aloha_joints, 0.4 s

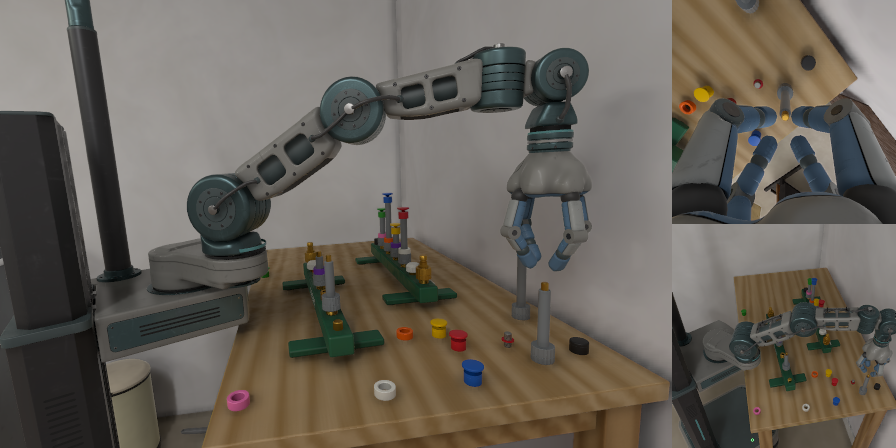R joints 68 -26 51 42 -2 88 73, 500 -499 992, 0 0 -100, -41 -91 0, 30, tips 0 -25 158, 25 0 158, 0 24 157, -25 0 157. Torso joints 579. Base. Camera -65 -806 1150, 52 84 -16, 85 -53 -6
[1.193, -0.450, 0.882, 0.726, -0.030, 1.538, 1.277, 0.19, 0.000, -0.025, 0.158, 0.025, 0.000, 0.158, 0.000, 0.024, 0.157, -0.025, 0.000, 0.157, 0.579, 0.000, 0.000, 0.000]

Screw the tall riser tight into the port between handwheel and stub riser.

[1.206, -0.469, 0.882, 0.753, -0.016, 1.505, 1.264, 0.18, 0.000, -0.025, 0.158, 0.025, 0.000, 0.158, 0.000, 0.024, 0.157, -0.025, 0.000, 0.157, 0.579, 0.000, 0.000, 0.000]
